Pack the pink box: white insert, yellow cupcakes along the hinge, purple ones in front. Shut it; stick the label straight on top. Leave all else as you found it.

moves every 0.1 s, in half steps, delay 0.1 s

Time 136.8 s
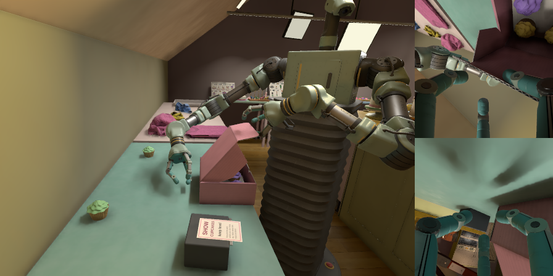C518 R482603443525561425597488522040t500472647i524515647m476514647e509551542 L543547461439556556514577438065t500544646i535480646m467481647e631539392

L466462513476496463500i502499500e397376503
L464472515478494463500
L460480518476496463500
L456488519476496463500
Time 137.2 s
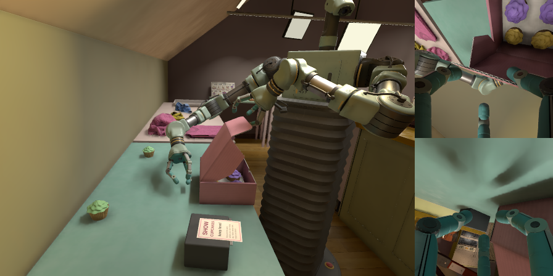C518 R482603443525561425597488522040t500472647i524515647m476514647e509551543 L537542463453576545532562428072t500546647i538478647m463479647e613517394

L454494519476496463500
L454496519477494465500
L454496519477496465500
L456496519479496467500
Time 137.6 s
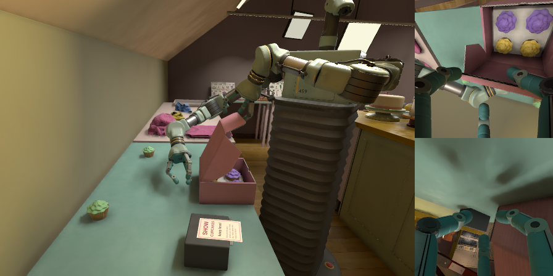C518 R482603443525561425597488522040t500472647i524515647m476514647e510551543 L529541465471590532546542422072t500546647i538478647m463479647e598500406

L472496514484498476500
L489498508492498489500
hold
hold
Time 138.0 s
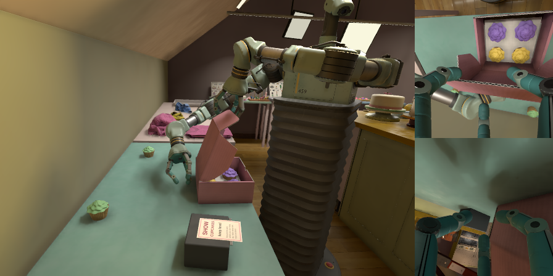C518 R482603443525561425597488522040t500472647i524515647m476514647e509551542 L524541468484596523552528419072t500545647i538478646m463479647e591494414

Lt500499500
L502496500t500498500
hold
R495484505 L510484503
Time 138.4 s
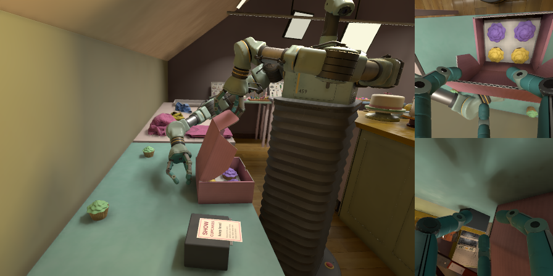C518 R482603443525561425597488522040t500472647i524515647m476514647e510551542 L524542467483596524552529420071t500544647i538478646m463479647e591494414

R483464511 L527462504
R477434520500500502500 L539432504
R480412529499496506500 L539406502
R488400528498492514500 L531412504
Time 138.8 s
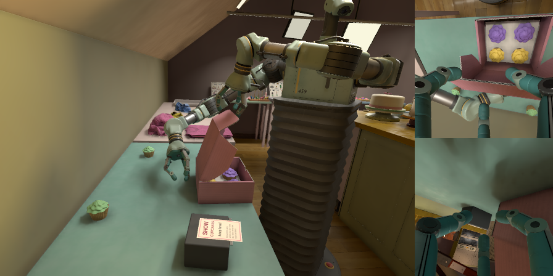C518 R479596445525561425597488522040t500472647i524515647m476514647e507546546 L528534468483596524552529420071t500544647i538478646m463479647e594486412

R495400519497486523500 L519442503
R501408506496484527500
R502422500496484525500
R502442498497488519500
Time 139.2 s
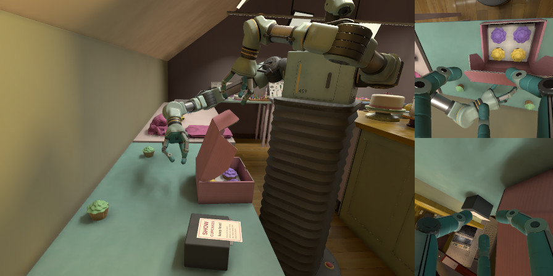C518 R478580448522563426595502530040t500472647i524515647m476514647e503538552 L530525468483596523552529419071t500544647i538478646m463479647e595481412

R502466500
hold
hold
hold
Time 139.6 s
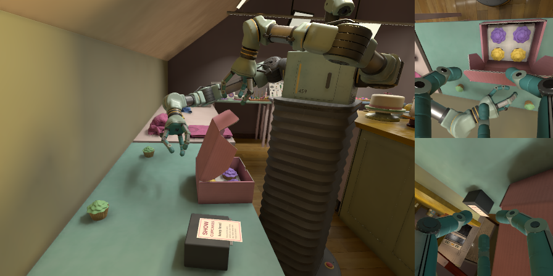C518 R477574448521564426594508534040t500472647i524515647m476514647e502535552 L530525468483596524552529420071t500544647i538478646m463479647e595481412

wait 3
L504496499
hold
L504496499
hold
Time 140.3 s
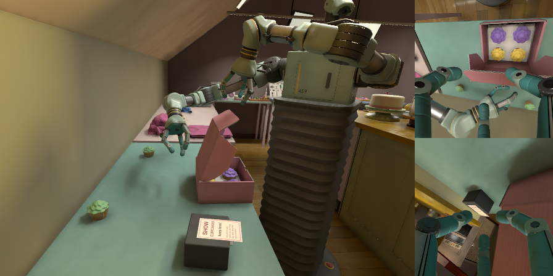C518 R477574448521564426594508534040t500472647i524515647m476514647e502536552 L530525468483596524552529419071t500544647i538478646m463479647e595481412

hold
L504498499 B500502497
B501506490
B501513478
B502520465
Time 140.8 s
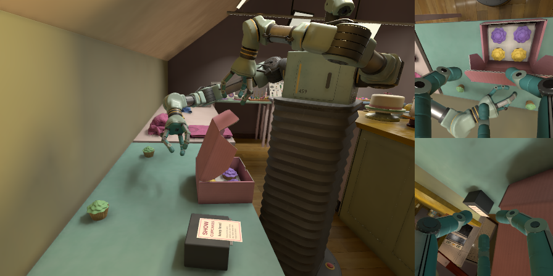C518 R477575451519563425595508531040t500472647i524515647m476514647e505536554 L530525469484596524550529418071t500544647i538478646m463479647e594481411

B503527453
B504533444
B505538435
B506541428
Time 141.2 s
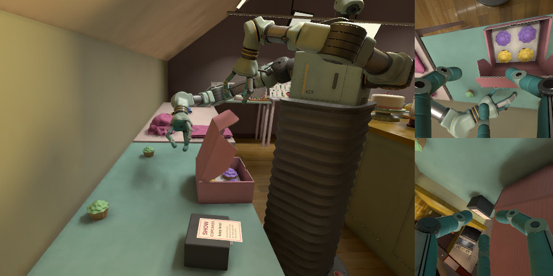C518 R479574465508564423598508516040t500472647i524515647m476514647e522536563 L535525475488596526537529411071t500544647i538478646m463479647e588481408

B507544422
R502498500 B507546419
B507547417
B507547417
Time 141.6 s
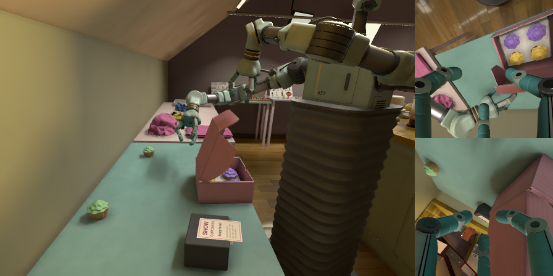C518 R485574487490564423599508494040t500472647i524515647m476514647e549536572 L541525484494596528516529405071t500544647i538478646m463479647e578481406

B507546420
B506543424
B506540430
B505535438
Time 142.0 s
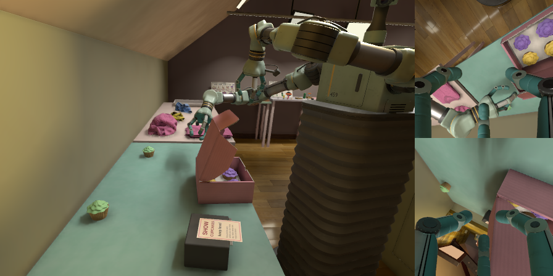C518 R495574505474564428596508472040t500472647i524515647m476514647e576536575 L549525490500596529495529404071t500544647i538478646m463479647e568481406

B504530447
B503524458
B502518469
B501511481
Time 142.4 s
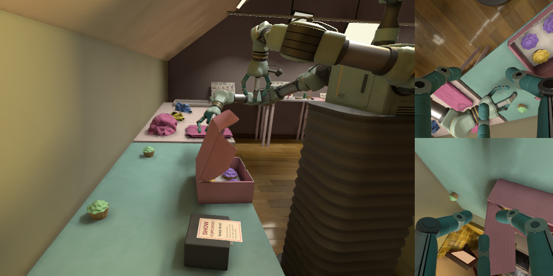C518 R502574515465564431591508460040t500472647i524515647m476514647e592536573 L554525493504596528482529406071t500544647i538478646m463479647e563481408

hold
hold
hold
hold
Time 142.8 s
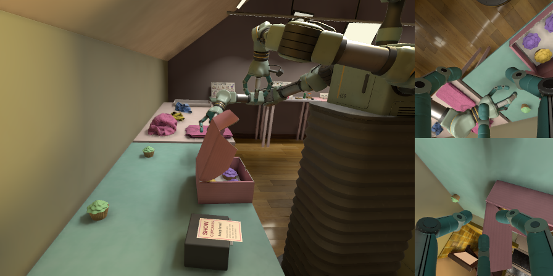C518 R503575516464563432591508459040t500472647i524515647m476514647e593536573 L555525493504596528481529406071t500544647i538478646m463479647e562481408

hold
hold
hold
hold
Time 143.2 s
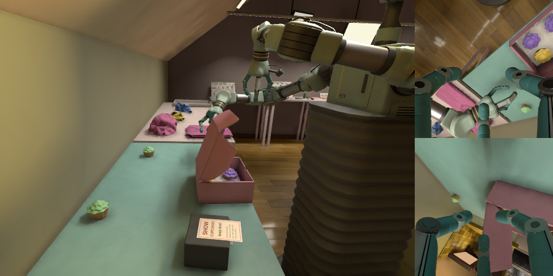C518 R503574515464564432591508459040t500472647i524515647m476514647e593536573 L555525493504596529481529406071t500544647i538478646m463479647e562481407

hold
R517480491505496505500t500499500i501500500m499501500 L500502474507494503500t500498500i499501500m502501500
R532460481508492511500t500496500i504501500m497502500 L498506444513488508500t500490500i491505500m509505500
R550438470513486518500 L496512406520478511500t500497499i496502499m504502499
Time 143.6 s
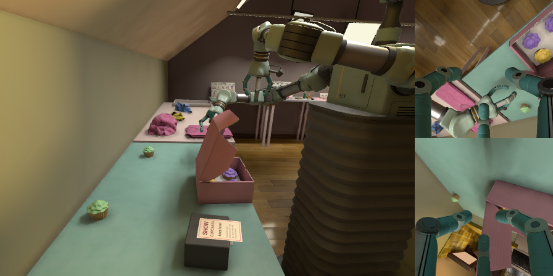C518 R504573515464564432591509460041t500472647i525514647m475514647e594535574 L554525491503595530482530406069t500542647i538478647m464479647e562481406

R558428465517484522500 L497516385524474513500t500490498i487508497m513507497
R562426465520482525500 L498522375526470514500t500495500i496502500m504502500
R558428465520480527500m499500500 L498526375526468512500t500497501i498502501e526566345
R560430465520480525500e510480513 L498532377524466511500t500498500i497501500m503502500e537572353
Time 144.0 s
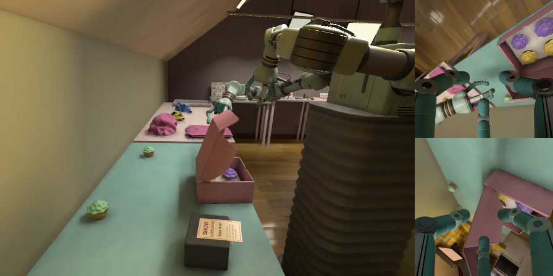C518 R515560509461566436592528473047t500468647i528516647m473516647e600528581 L553529469487588545496545411049t500533646i529484646m473484646e563490374

R555432460518480524500e508474515 L501538381521464507500t500490497i486508496m514508495e548572362
R538462454513486518500e492488499 L501546385517462504500t500497499i497501499m503502499e556568374
R513492452508492511500 L502550387514460502500t500502501i504498501m495497501
R498510462 L492550390514460500500t500505502i507496503m492495503
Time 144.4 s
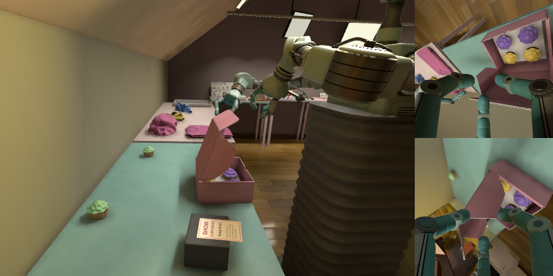C518 R522552501458567438590541484048t500468647i528516647m472516647e600525582 L552537448473582550515555418039t500529645i523486645m478487645e573502350

R497508480500498502500 L480548394516460500500m495497502
R499500494 L463540398518462501500
L447534403521462505500
L430532409524464509500
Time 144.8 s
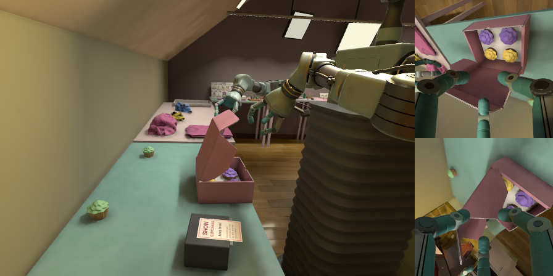C518 R521554499458567438589542485048t500468647i528516647m472516647e598526581 L545545430460576551533564431047t500532646i528484647m473484647e587513334

L420536421524466509500
L424540449517474508500
L438540479511484504500
L464528499507492503500
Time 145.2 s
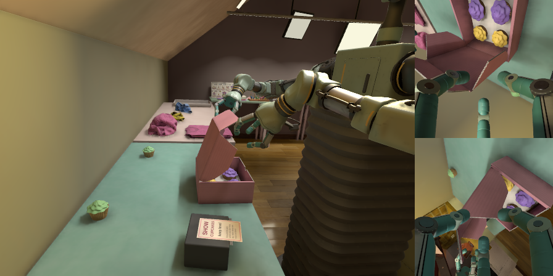C518 R521554499458567438589542485048t500468647i528516647m472516647e598526581 L532552419448568552541573445047t500532646i528484647m473484647e596523329

L484512504
hold
hold
hold
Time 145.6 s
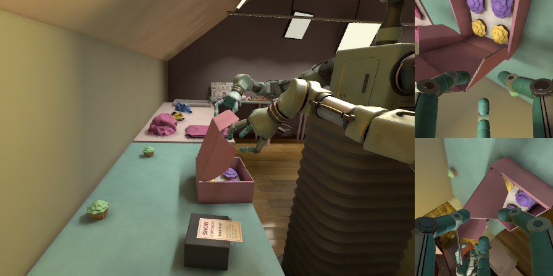C518 R521554499458567438589542485048t500468647i528516647m472516647e598526581 L529554420447567552541574447047t500532646i528484647m473484647e596525329

hold
hold
R502498500
R502498502 L502496502
R502498502 L502496502
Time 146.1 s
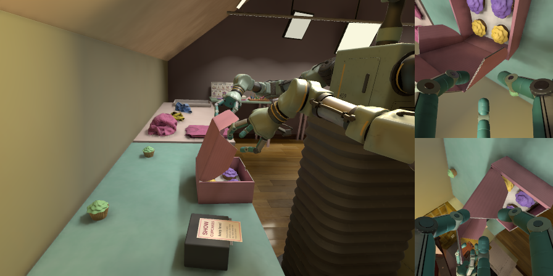C518 R521554499458567438589542485048t500468647i528516647m472516647e598526581 L529554420447567552541574447047t500532646i528484647m473484647e596525329

hold
hold
hold
R493512483502500500500t500505500i494497500m505497500 L489512510t500495500i495503500m505503500
R485526470 L477526522
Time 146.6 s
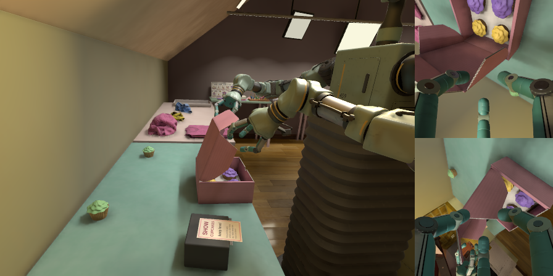C518 R521554499458567438589542485045t500469647i527515647m473515647e598527580 L529554421447567552541574447045t500531647i527484647m474485647e595525330

R480534458t500505500i494497500m505497500 L470536529t500495500i495503500m505503500
R478532463t500505500i494497499m505497500 L470534529498502500500t500495500i495503500m505503500
R483528464t500505500i494497500m505497500 L476530528t500495500i495503500m505503500
R487524469500500500500t500505500i495497500m505497500 L481524525t500495500i495503500m505503500
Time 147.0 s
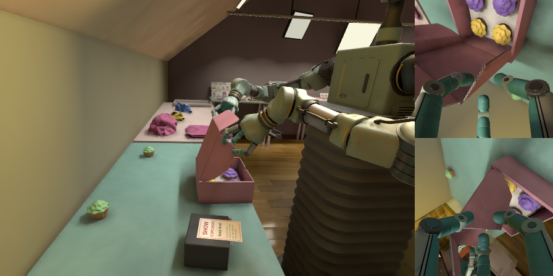C518 R516561492459567438590542486030t500476647i519511647m480511647e593532575 L523561426448567552541573446030t500523646i520488647m480488647e591529336

R495516479t500505500i495497500m505497500 L490516518t500495500i495503500m505503500
Rt500505500i495497500m505497500 Lt500495500i495503500m505503500
Rt500505500i495497500m505497500 Lt500495500i495503499m505503499
Rt500505500i494497500m505497500 Lt500495500i495503499m505503499
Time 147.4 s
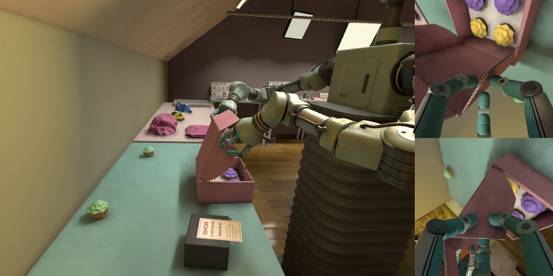C518 R515563490459567438590542486018t500483647i514508647m485508647e592534573 L521563428447567552541573446018t500517646i514492647m485492647e590531338

Rt500505500i494497499m505497499 Lt500495500i495503500m506503500
Rt500505500i493497499m506497499 Lt500495500m505502500
Rt500505500i493497499m501499499 Lt500495500i500501500m506502499
Rt500505500i492497499m501500499 Lt500495500i500500499m507503499
